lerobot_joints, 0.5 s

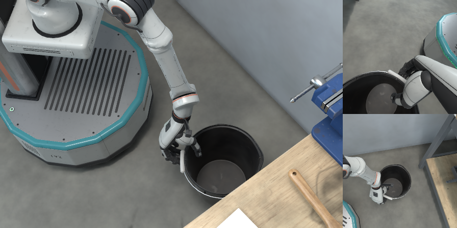R joints 22 71 95 138 -27 25, 527 -275 240, 49 -15 -86, -86 -25 -44, 57, tips 21 27 177, 30 106 178, 6 106 178, -18 107 173, -39 110 155. Torso joints 235. Camera 702 -954 1862, -14 46 -88, 98 16 -8
{"j1.pos": 21.8, "j2.pos": 70.6, "j3.pos": 94.7, "j4.pos": 137.5, "j5.pos": -27.2, "j6.pos": 24.6, "grip.pos": 42, "thumb_x.pos": 21.3, "thumb_y.pos": 27.3, "thumb_z.pos": 176.8, "index_x.pos": 29.7, "index_y.pos": 105.7, "index_z.pos": 177.9, "middle_x.pos": 5.8, "middle_y.pos": 105.8, "middle_z.pos": 177.8, "ring_x.pos": -17.6, "ring_y.pos": 106.6, "ring_z.pos": 172.8, "little_x.pos": -39.5, "little_y.pos": 109.6, "little_z.pos": 155.1, "t1.pos": 235.4}

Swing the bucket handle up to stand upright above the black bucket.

{"j1.pos": 21.5, "j2.pos": 63.6, "j3.pos": 99.4, "j4.pos": 141.6, "j5.pos": -29.6, "j6.pos": 21.8, "grip.pos": 42, "thumb_x.pos": 21.5, "thumb_y.pos": 27.5, "thumb_z.pos": 177.0, "index_x.pos": 29.7, "index_y.pos": 105.9, "index_z.pos": 177.9, "middle_x.pos": 5.8, "middle_y.pos": 106.0, "middle_z.pos": 177.9, "ring_x.pos": -17.7, "ring_y.pos": 106.4, "ring_z.pos": 172.7, "little_x.pos": -39.4, "little_y.pos": 109.4, "little_z.pos": 155.1, "t1.pos": 235.4}
